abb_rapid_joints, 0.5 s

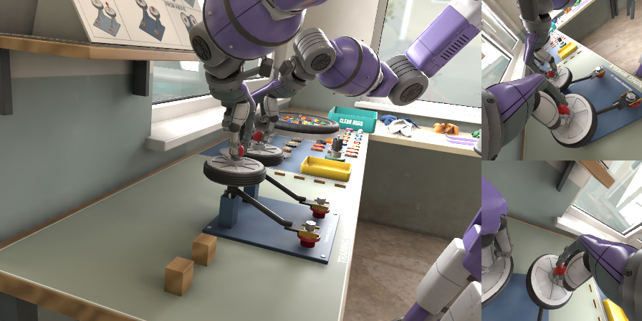R joints 38 17 -51 99 -2 -94 73, 456 -76 168, 0 0 -100, 91 -42 0, 18, tips 16 30 124, 24 62 125, 5 63 126, -10 43 56. L joints 75 35 -91 76 108 -49 -62, 455 74 169, -1 1 -100, -1 100 1, 18, tips 16 -30 124, 24 -61 126, 6 -63 125, -10 -43 56. Torso joints 534. Base. Camera 231 756 349, 29 -92 -27, -94 -33 10
T_ROB_R: MoveAbsJ [37.5,17.4,-51.0,99.3,-2.5,-94.1,72.7], vmax, fine, tool0;
T_ROB_R: g_MoveTo 18.0;
T_ROB_R: Set_thumb [15.8,29.5,123.5];
T_ROB_R: Set_index [23.6,62.3,125.0];
T_ROB_R: Set_middle [5.3,62.8,125.7];
T_ROB_R: Set_ring [-10.0,42.6,56.0];
T_ROB_L: MoveAbsJ [74.5,34.8,-91.0,76.4,107.6,-49.0,-62.2], vmax, fine, tool0;
T_ROB_L: g_MoveTo 17.6;
T_ROB_L: Set_thumb [16.4,-29.5,124.2];
T_ROB_L: Set_index [24.1,-61.3,125.7];
T_ROB_L: Set_middle [5.6,-62.9,124.7];
T_ROB_L: Set_ring [-9.9,-42.5,56.2];
Set_torso [533.9];
Set_base [0.0,0.0,0.0];

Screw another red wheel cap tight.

T_ROB_R: MoveAbsJ [38.0,11.9,-49.9,94.8,-7.9,-102.7,82.5], vmax, fine, tool0;
T_ROB_R: g_MoveTo 3.3;
T_ROB_R: Set_thumb [18.2,54.1,114.3];
T_ROB_R: Set_index [21.3,48.8,119.9];
T_ROB_R: Set_middle [5.2,47.7,119.0];
T_ROB_R: Set_ring [-10.0,43.0,55.7];
T_ROB_L: MoveAbsJ [74.4,29.3,-88.4,66.5,112.8,-61.4,-80.5], vmax, fine, tool0;
T_ROB_L: g_MoveTo 2.6;
T_ROB_L: Set_thumb [16.4,-56.4,114.2];
T_ROB_L: Set_index [21.3,-47.1,120.4];
T_ROB_L: Set_middle [5.4,-50.7,119.6];
T_ROB_L: Set_ring [-9.9,-42.9,55.8];
Set_base [0.1,0.0,0.0];
